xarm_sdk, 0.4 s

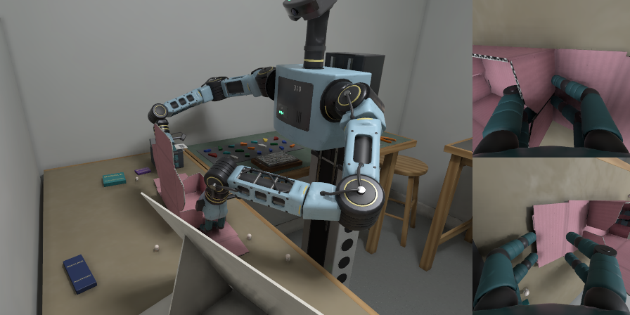R 474 -262 51, -5 57 -82, -8 82 57, 43, tips 19 -30 131, 19 30 132, -19 30 131, -19 -30 131. L 438 98 18, 3 -47 -88, -7 88 -47, 0, tips 19 7 129, 19 -7 131, -19 -8 132, -19 6 130. Base. Camera 658 822 521, -36 -86 -37, -92 39 1
right.set_servo_cartesian([473.7, -262.1, 50.6, 145.1, 0.2, -174.8])
right.set_gripper_position(329)
right.move_thumb(18.7, -29.8, 131.0)
right.move_index(18.6, 29.7, 131.6)
right.move_middle(-18.6, 30.0, 131.2)
right.move_ring(-18.6, -30.1, 131.1)
left.set_servo_cartesian([438.0, 98.3, 17.7, -152.0, -0.5, -175.4])
left.set_gripper_position(0)
left.move_thumb(18.7, 7.2, 128.9)
left.move_index(18.6, -7.3, 130.7)
left.move_middle(-18.6, -8.5, 131.7)
left.move_ring(-18.6, 5.8, 129.6)
base.move(0.0, 0.0, 0.0)

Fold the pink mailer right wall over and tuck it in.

right.set_servo_cartesian([470.3, -227.5, 52.1, 129.9, 0.4, -175.2])
right.move_index(18.6, 29.8, 131.5)
right.move_middle(-18.6, 30.1, 131.1)
right.move_ring(-18.6, -30.3, 131.0)
left.set_servo_cartesian([440.5, 98.1, 18.6, -159.4, -0.4, -175.0])
left.move_thumb(18.8, 0.3, 127.0)
left.move_index(18.6, 9.6, 122.7)
left.move_middle(-18.6, 8.5, 122.7)
left.move_ring(-18.6, -8.2, 123.7)
base.move(0.1, 0.0, 0.0)
